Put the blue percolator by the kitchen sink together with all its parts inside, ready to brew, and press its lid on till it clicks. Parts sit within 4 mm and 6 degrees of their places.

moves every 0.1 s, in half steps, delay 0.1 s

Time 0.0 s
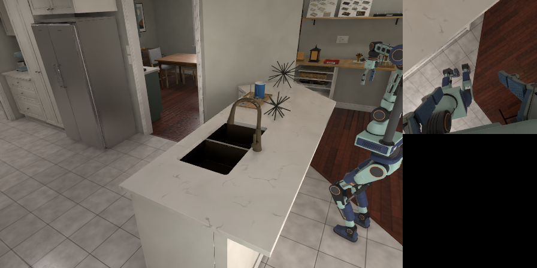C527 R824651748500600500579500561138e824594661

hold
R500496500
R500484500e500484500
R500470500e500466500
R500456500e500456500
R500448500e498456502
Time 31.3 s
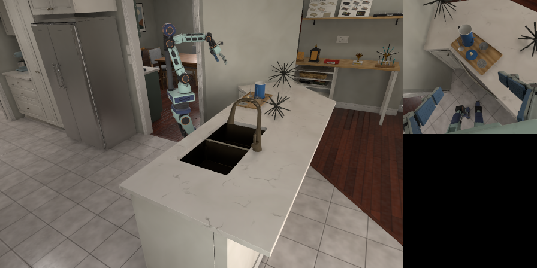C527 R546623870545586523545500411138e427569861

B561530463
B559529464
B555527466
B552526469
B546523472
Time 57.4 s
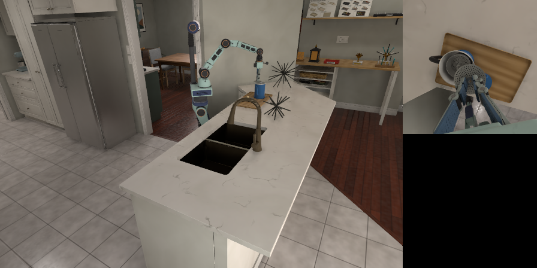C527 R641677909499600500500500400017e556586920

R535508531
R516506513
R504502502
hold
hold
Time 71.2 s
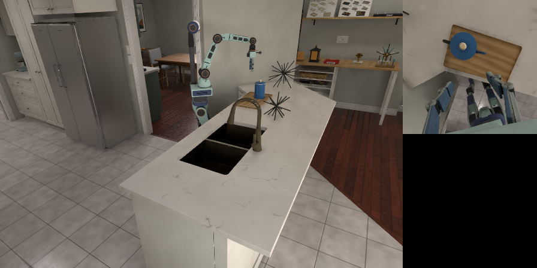C527 R622652915500600500499500400090e535573920

hold
hold
hold
hold
hold
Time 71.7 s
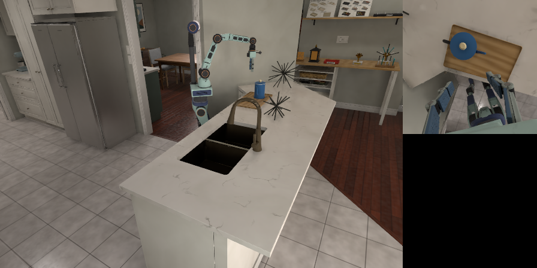C527 R622652915500600500499500400090e535573920

done
